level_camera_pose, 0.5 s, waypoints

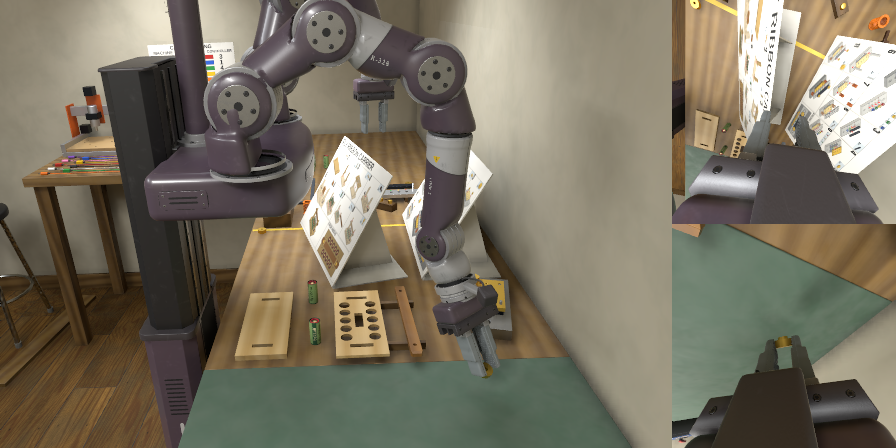R 230 569 728, 31 90 -31, 83 -10 55, 22. L 87 300 1356, -1 100 0, 97 1 22, 37. Base. Camera 1488, -1 39 92, 100 3 0
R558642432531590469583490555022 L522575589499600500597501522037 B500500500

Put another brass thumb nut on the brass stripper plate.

R558642431549569446576497565013
